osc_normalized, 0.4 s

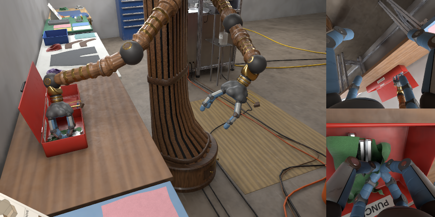R -254 -887 880, 31 -29 -90, 0 -95 30, 5, tips 0 -15 174, 10 0 171, 0 10 172, -10 0 171. L 407 -547 990, -44 -40 -81, 69 -72 -2, 160, tips 0 89 179, 90 0 179, 0 -90 179, -90 0 179. Base. Camera 643 -1505 1599, -41 76 -51, 89 46 -3

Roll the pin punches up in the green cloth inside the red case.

[-0.007, 0.004, -0.008, 0.000, 0.000, 0.000, 1.00, 0.000, 0.007, 0.003, -0.006, 0.002, -0.004, 0.001, -0.010, -0.007, 0.014, 0.004, -0.007, 0.000, 0.000, 0.000, 0.000, 0.000, 0.000, -0.63, 0.000, 0.000, 0.000, 0.000, 0.000, 0.000, 0.000, 0.000, 0.000, 0.000, 0.000, 0.000, 0.000, 0.000, 0.000]
